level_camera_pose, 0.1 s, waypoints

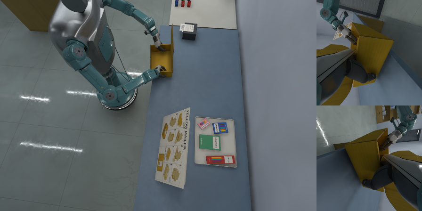R 17 1095 671, 62 79 1, -1 0 100, 12, tips 15 33 124, 22 60 126, 4 60 125. L 14 1096 917, 61 79 1, -2 0 100, 7, tips 15 -34 125, 21 -56 126, 4 -57 126. Base. Camera 1920, -3 93 35, 100 3 0
R504774418562579501499500600012t500500500i500500500m500500500 L504774479561579501498500600007t500500500i500500500m500500500 B500500500

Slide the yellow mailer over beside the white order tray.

R509771411562579501499500600009t500501500i500500499m500498500 L508771473561579501498500600000t501488495i500508496m500504497
